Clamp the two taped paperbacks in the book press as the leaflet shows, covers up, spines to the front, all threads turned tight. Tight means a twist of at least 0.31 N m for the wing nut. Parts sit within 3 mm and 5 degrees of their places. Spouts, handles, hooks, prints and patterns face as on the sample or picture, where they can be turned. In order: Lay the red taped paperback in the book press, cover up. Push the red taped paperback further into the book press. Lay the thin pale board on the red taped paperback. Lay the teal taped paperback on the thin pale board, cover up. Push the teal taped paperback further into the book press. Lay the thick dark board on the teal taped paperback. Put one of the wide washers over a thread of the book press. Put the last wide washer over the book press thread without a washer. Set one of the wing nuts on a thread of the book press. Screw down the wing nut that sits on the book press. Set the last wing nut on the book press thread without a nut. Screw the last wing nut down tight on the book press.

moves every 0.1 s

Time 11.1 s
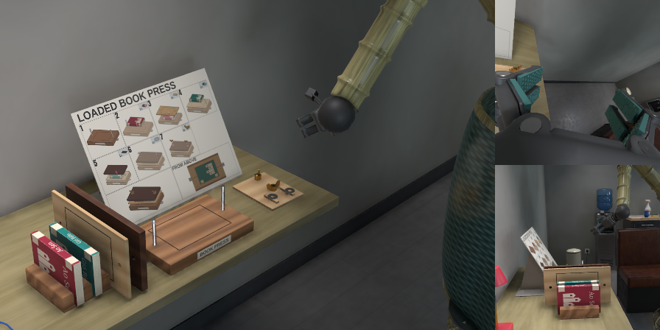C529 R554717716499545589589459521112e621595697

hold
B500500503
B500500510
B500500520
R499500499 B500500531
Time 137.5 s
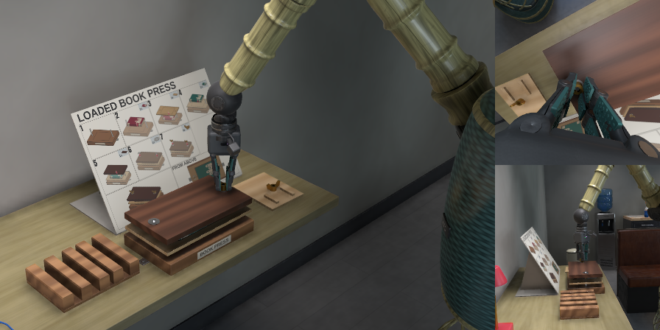C529 R489750688500600500400500491015e555594666

R501499500500513500500
R501499500500513500500
R501499500501513499500e498501491
R501499500501513499500
R501499500500513500500
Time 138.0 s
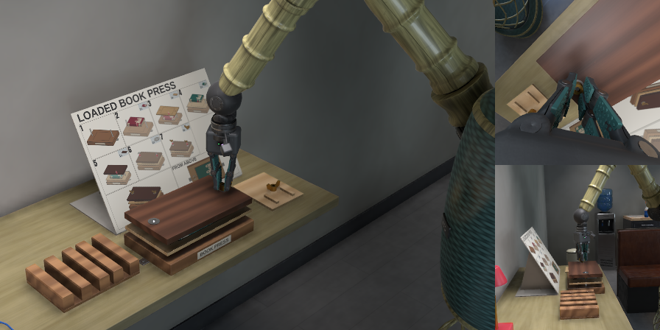C529 R489750688500600500401500516015e553595662

R501499500500513500500
R501499500500513500500
R501499500500513500500
R501499500500513500500
R501499500500513500500
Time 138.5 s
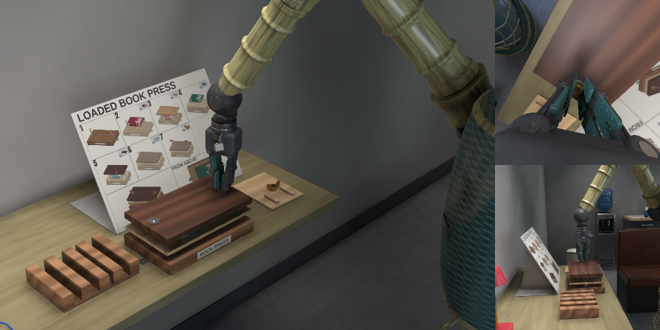C529 R489750688500600499409500542015e552595657

R501499500501513499500
R501499500501513499500
R501499500500513500500
R501498500500513500500
R501498500500513500500
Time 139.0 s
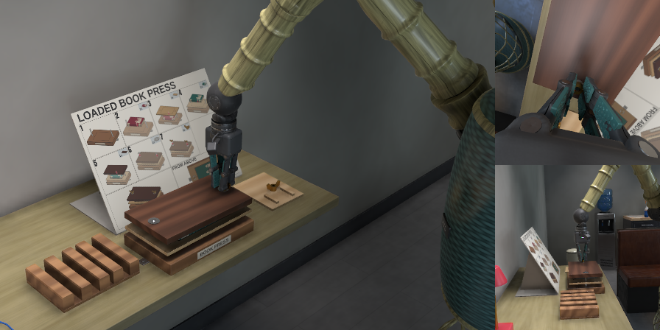C529 R489751688500600499423500563015e551596651

R501498500500513500500
R501498500501513499500
R501498500501513499500
R501498500500513500500
R502498500500513500500
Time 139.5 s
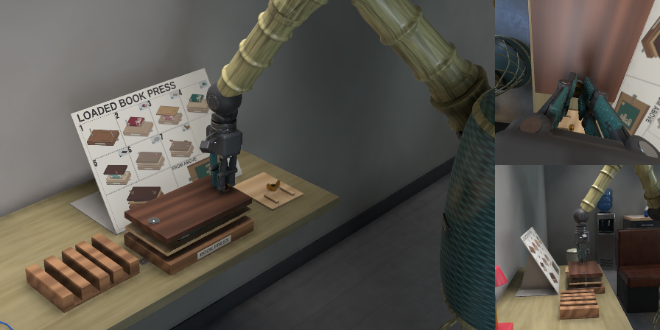C529 R489751688500600499441500581015e549598646

R502498500500513500500
R501498500500513500500
R501498500500513499500
R501498499500513499500
R501498499501515500500
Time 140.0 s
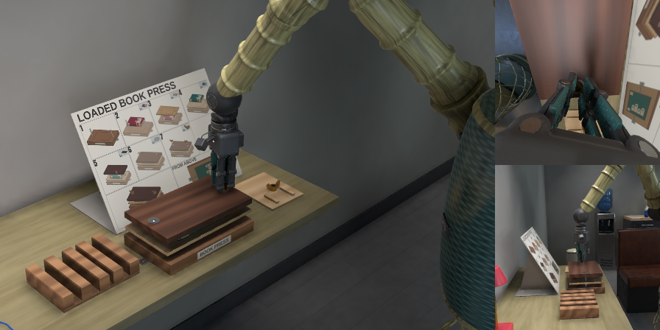C529 R489751689500600499460501592016e548600641

R501498499501515500500
R501499499500500500500
hold
hold
hold
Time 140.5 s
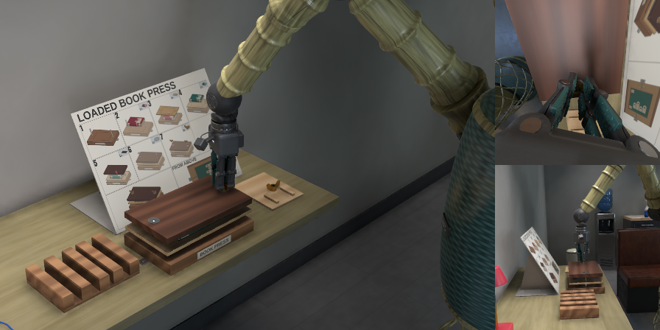C529 R489751689500600500462500592015e547600639

hold
R501499499500505500500
R501499499500510500500
R501499499500513500500
R501499499500515500500
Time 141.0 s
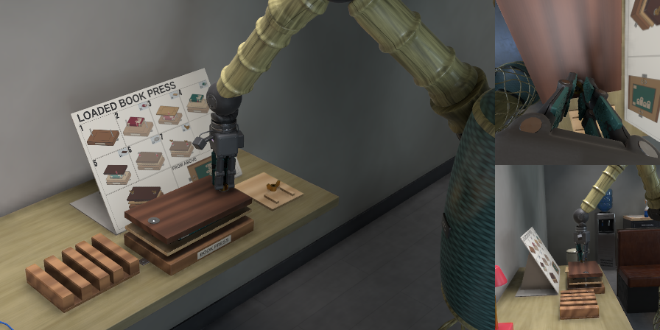C529 R489751689500600500470500595015e547601637

R500499500500500500500
hold
hold
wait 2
R500499500500500500500
R500499500500496500500
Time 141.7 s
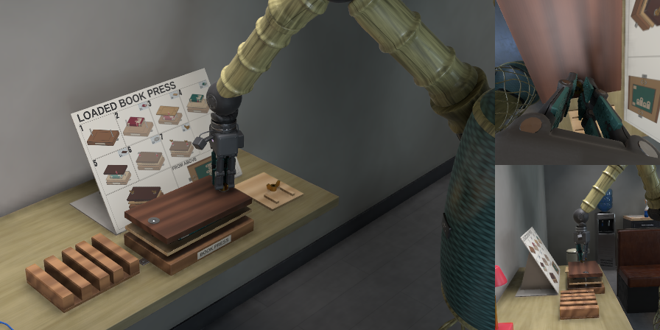C529 R489751689500600500469500595015e547601637

R501499500500493500540
R501499500500495500540
R501499500500498500540
R500499500500499500540
R500497500500501500524
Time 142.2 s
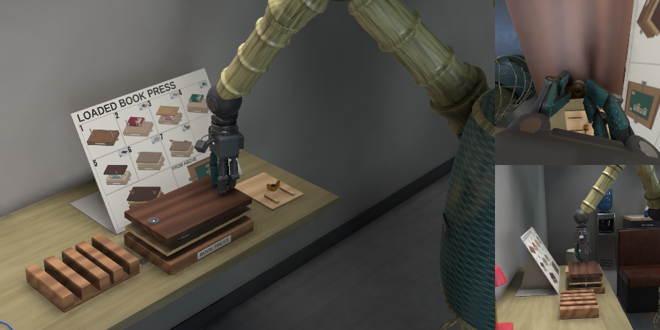C529 R489752688500600500459500591048e547601640

hold
hold
hold
R500495500
hold
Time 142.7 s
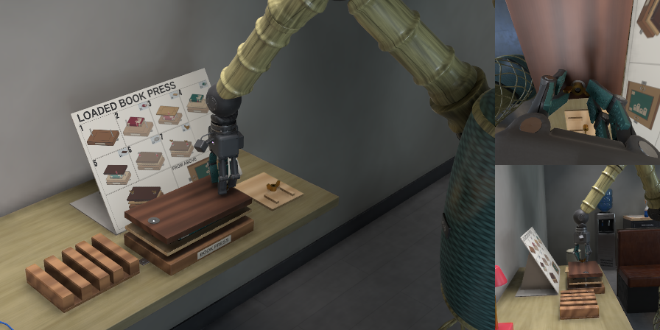C529 R489752688501600500460501592050e547601640

hold
R501496500500495500500
R501497500500487500500
R501498499500485500500
R500502499500485500500
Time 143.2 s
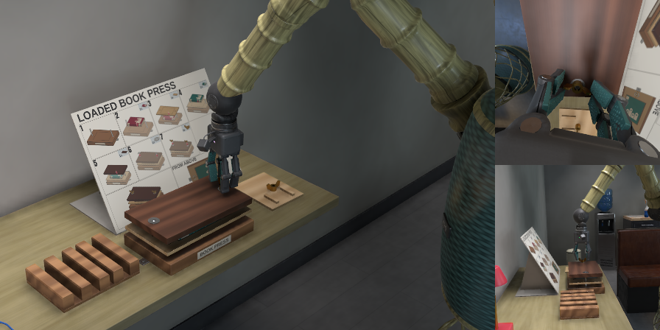C529 R489750689500600500448500586055e548599643

R500502499500490500500
hold
hold
hold
R500490500
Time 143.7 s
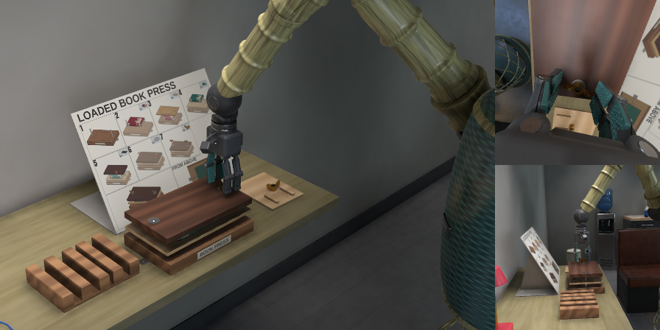C529 R489751688500600500438500579060e549598645

R500481500500498500500
R502478500500486500500
R503481502500472500474
R505487507500460500500
R509492511500452500500
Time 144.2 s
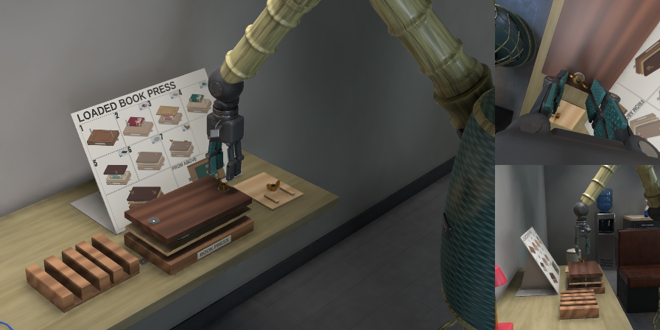C529 R490741690500600500413500549034e556591651

R514496516500449500500
R518500520500448500500e521491560
R520504523499448500500
R521508525499448500500
R522511526500448500500
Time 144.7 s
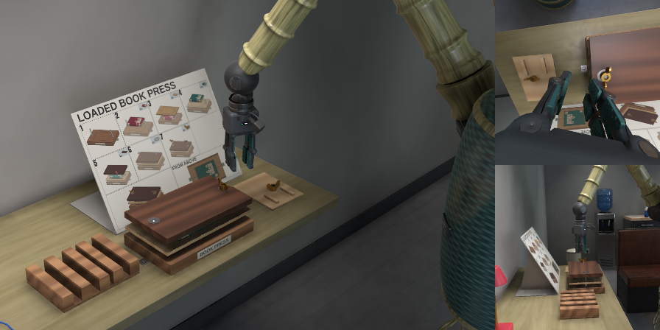C529 R500742701499600499411499454034e569587683

R524514526501448500500
R524518528501449500500
R524522529500449500500
R524525529500448499500e519522559
R524526528501449500500e520524556
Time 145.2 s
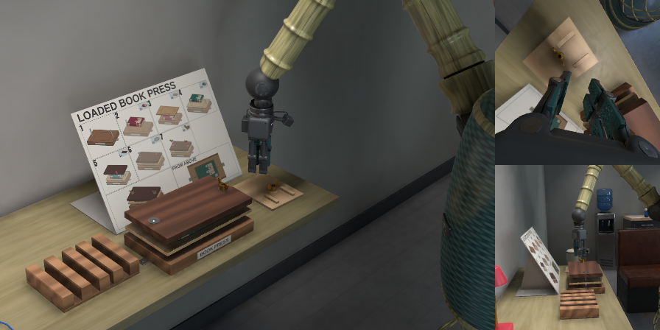C529 R513753717500600499491499400034e580595715

R522525525500453500500e518524548
R519522521500459500500e516522539
R513516515501471500500e512516527
R508509509501483500500e507510515
R504504504501491500500e504504507
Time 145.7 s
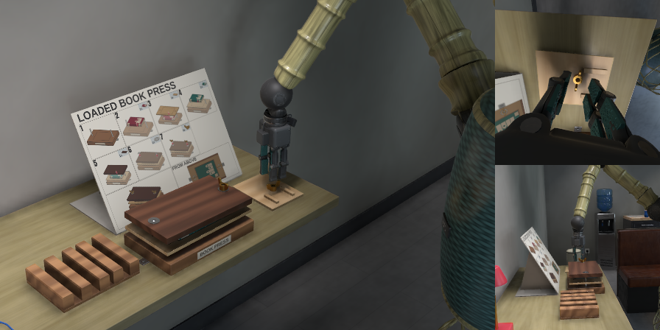C529 R522764727500600500555500416034e589606734

R502501501500496500500e501501502
Re500499500
hold
R500500500
hold
hold
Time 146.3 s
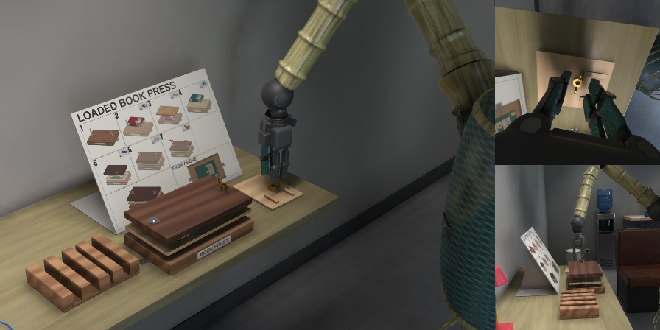C529 R523764728500600500557500418034e589606735

R500505499
R500512498
R499515499
R499514499
R500510499
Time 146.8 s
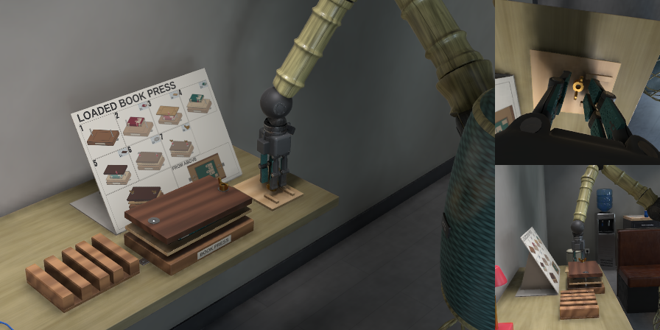C529 R523771728500600499557499418034e584609735

R501507499
hold
hold
hold
R500500500500499500466
hold
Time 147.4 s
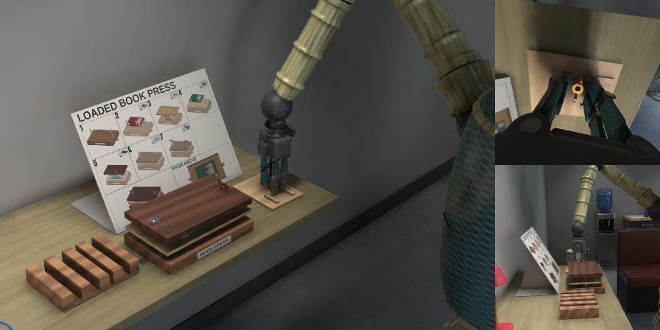C529 R523772728500600500558500418034e583611735

hold
hold
R501499499
hold
hold
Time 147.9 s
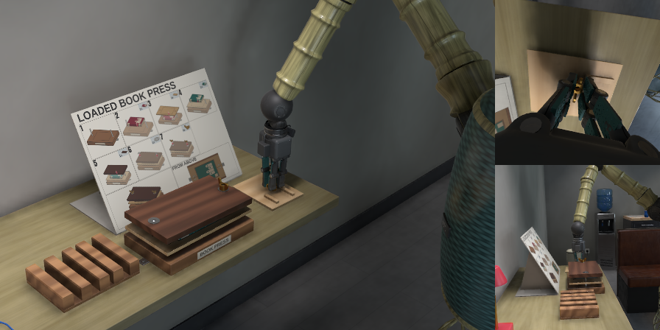C529 R523772728500600499558499419015e583611735

hold
R500490499
R499481499500498500500e516491502
R497474496501488500500e522492507
R494471491501476500500e525496511
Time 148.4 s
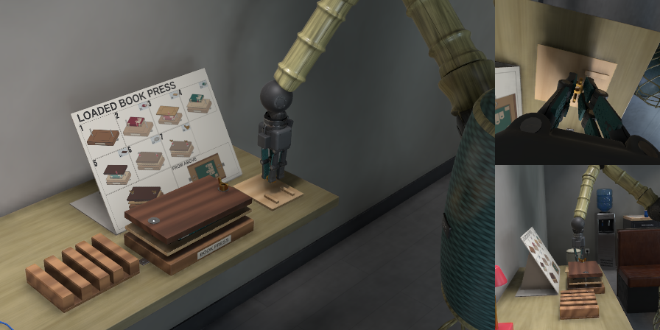C529 R522763726500600500568500427015e589608736

R486469483500466501500e522500513
R479469476499460500500e516506514
R474470471500458500500e507509512
R472473467500460500500e499511509
R471475466500462501500
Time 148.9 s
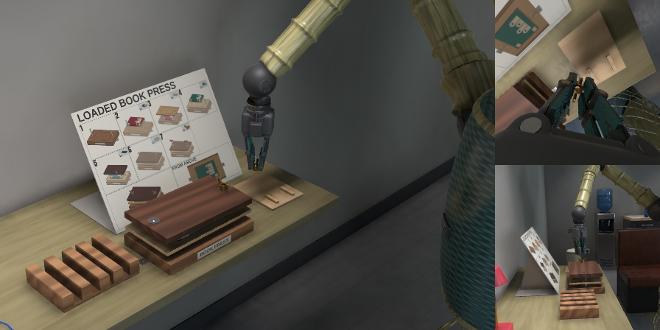C529 R509747712500600501600500494015e595610742

R470478465499464501500
R469482464499466500500
R468486463499467500500
R467490462499469500500
R467492462500470501500e469512489
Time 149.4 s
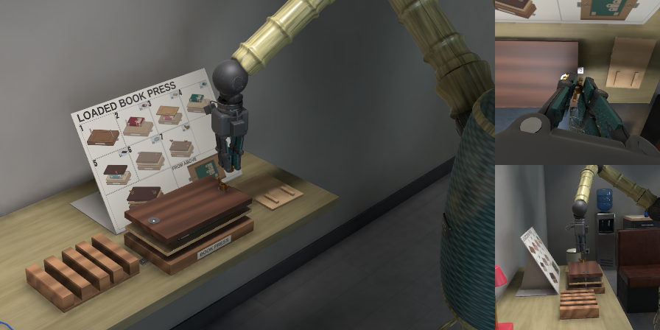C529 R492739694500600500587500550015e583615738

R467495462500471501500e467512487
R467498462499472501500
R466501462499472500500
R466503462500472500500
R467504462500471501500
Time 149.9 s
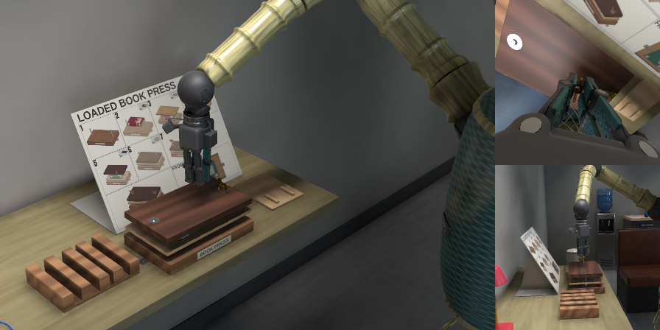C529 R473738674501600500548500588015e563621728

R467506462500471501500
R467508463500471501500
R467511463499471501500e468523477
R470511466499473500500e471523478
R474510471500477500500e475519479
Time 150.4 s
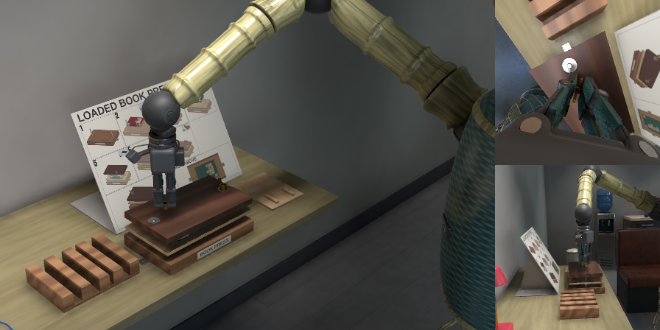C529 R455743654501600500494500600015e544632715

R481507479500484501500
R489505487500490501500
R495502494500495501500
R498500498
R499500499
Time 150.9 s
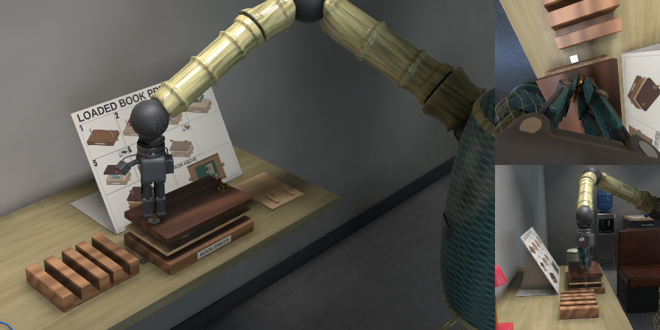C529 R449746647500600500476500597015e538636710

R500500499500500500500
hold
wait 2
R500502500
R500504500
R500505500
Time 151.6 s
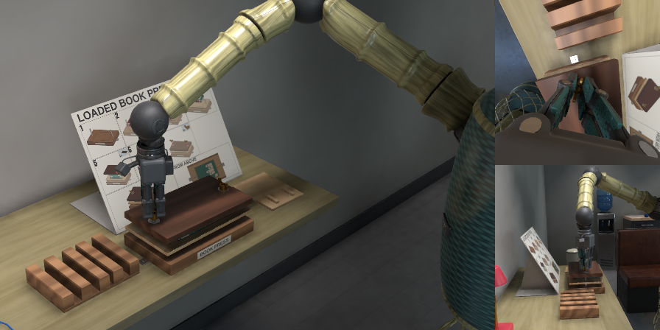C529 R449747647500600500476500597015e538637709

R500505500
R500505500
R500505500
R500505499
hold
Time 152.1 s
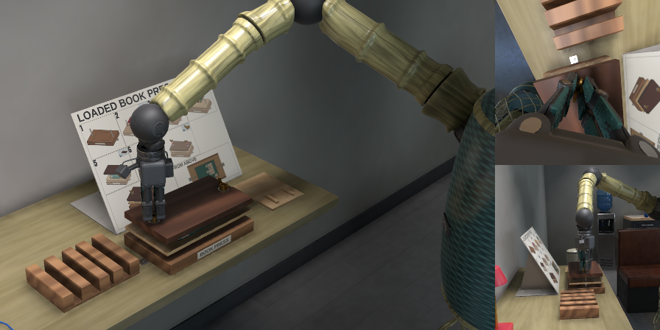C529 R449748647500600500476500597015e537637709

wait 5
R500504499
hold
R499503499
R499504500
R500503500
hold
R501504501
R501504500
R501504499
R502503499
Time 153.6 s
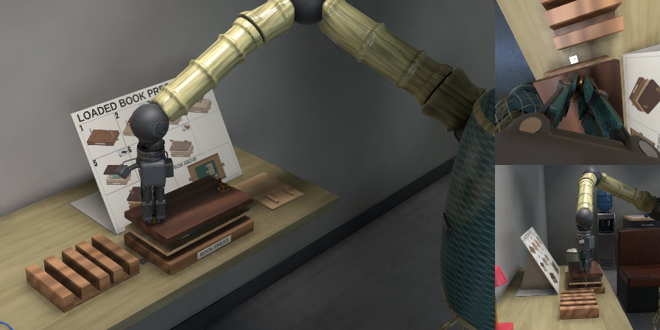C529 R449748647500600500476500597015e537637709

R502504499
R502504498
R501504497
R501503497
hold
R500504497
R499503497
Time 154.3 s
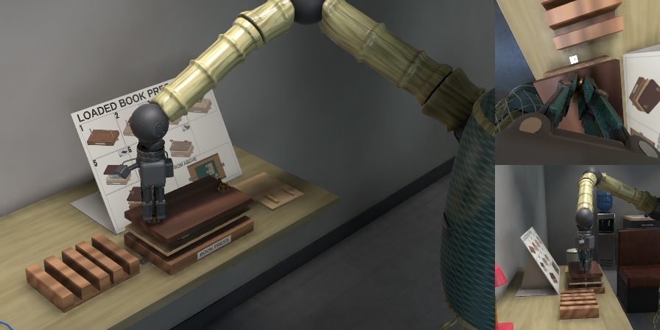C529 R449748647500600500476500597015e537637709

hold
R498503498
hold
R497504499
hold
R498503500
R500503501
R501504501
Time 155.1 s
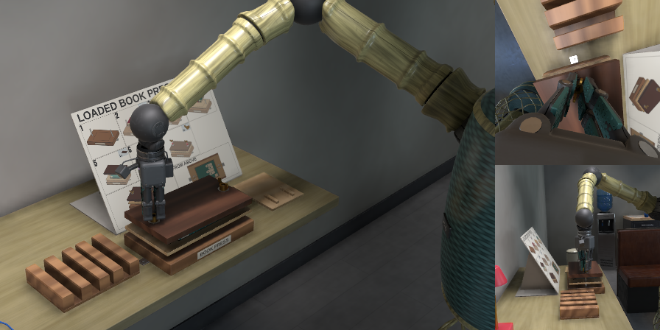C529 R449748647500600500476500597015e537637709

R502504501
R503504501
R503503500500501500500
R502504500
R501504500
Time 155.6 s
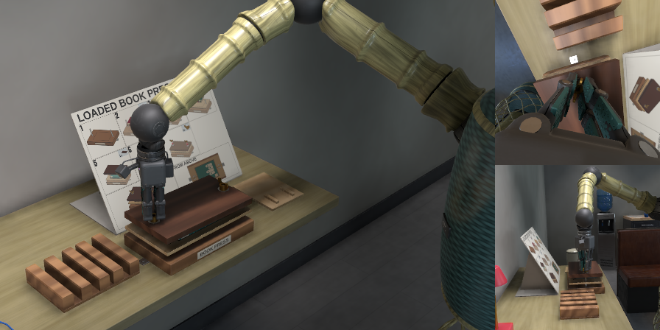C529 R449748647500600500477500597015e537637709

R502504501
R504504501
hold
hold
R503504501
R501504500
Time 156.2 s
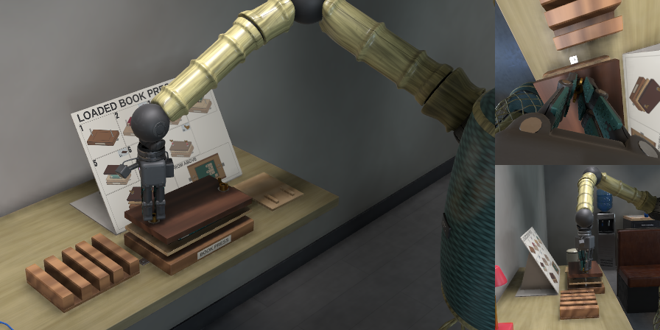C529 R449748647500600500477500597015e538637709

R500499500500500500500
hold
hold
hold
hold
R501499500500522500500
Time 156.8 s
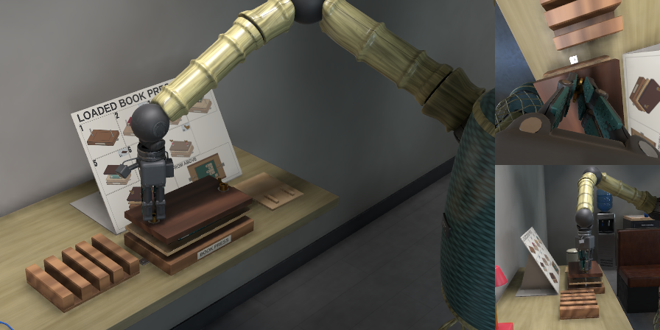C529 R449748647500600500482500598015e538637709

R501499500500545500500
R500499499500552500500e501483483
R500499499500552500500
R500499499500552501500
R500499500500553501500e501482478
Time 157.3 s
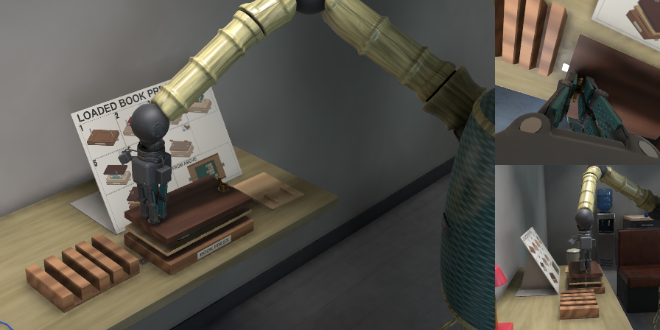C529 R449748647500600500572500569015e538627699

R500499500500553500500
R500499500500552500500
R500499499501552501500
R500499499501552500500
R500499499500552500500e501486472
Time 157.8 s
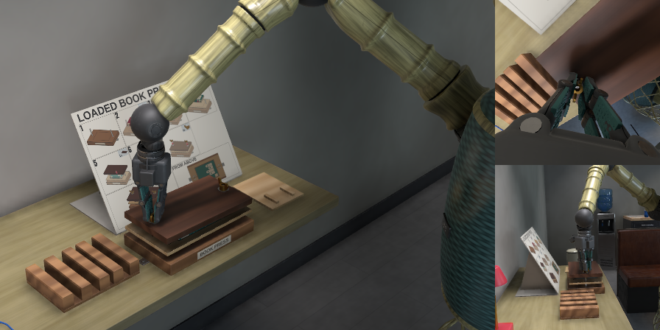C529 R449748647500600500597500476015e538618685

R500499500501552500500
R500498500501552500500
R500498500500552500500
R500498499500552500500
R500498500501552500500
